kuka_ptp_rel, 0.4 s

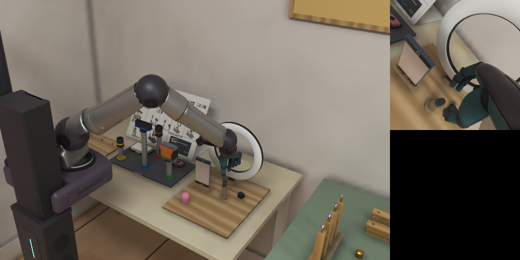R joints 71 56 31 84 17 35 -88, 490 -354 879, -1 0 -100, 94 33 -1, 41, tips 15 19 124, 24 75 125, 6 75 125, -10 40 66, -21 39 60. Torso joints 703. Base. Camera -679 -1016 1781, 72 50 -47, 58 -81 2

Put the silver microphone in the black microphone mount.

PTP_REL {A1 -0.40, A2 0.65, A3 -0.49, A4 -0.29, A5 -0.08, A6 -0.22, A7 0.46}
GRIP(40.8)
